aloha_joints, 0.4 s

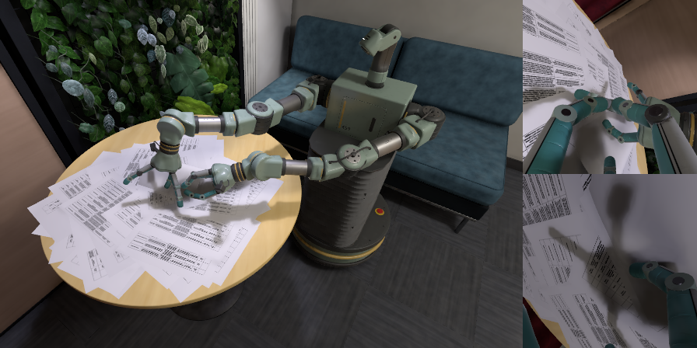R joints 96 4 79 35 77 95 -24, 728 -445 33, 39 -10 -92, -66 67 -35, 142, tips 0 -110 128, 31 17 146, -96 55 128. L joints 84 -23 -70 33 -134 26 14, 712 -327 98, 65 -71 -25, 23 -13 96, 63, tips 0 12 147, 10 -6 147, -83 -48 140. Torso joints 79. Camera 1109 197 761, -60 -39 -70, -55 84 1
[1.464, -0.398, -1.221, 0.574, -2.336, 0.451, 0.240, 0.45, 0.000, 0.012, 0.147, 0.010, -0.006, 0.147, -0.083, -0.048, 0.140, 1.673, 0.068, 1.383, 0.612, 1.340, 1.651, -0.423, 1.00, 0.000, -0.110, 0.128, 0.031, 0.017, 0.146, -0.096, 0.055, 0.128, 0.079]

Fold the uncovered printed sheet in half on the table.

[1.429, -0.395, -1.276, 0.593, -2.510, 0.372, 0.483, 0.45, 0.000, 0.012, 0.147, 0.011, -0.006, 0.147, -0.083, -0.048, 0.140, 1.662, 0.065, 1.389, 0.623, 1.350, 1.638, -0.425, 1.00, 0.000, -0.110, 0.128, 0.031, 0.017, 0.146, -0.096, 0.056, 0.128, 0.079]
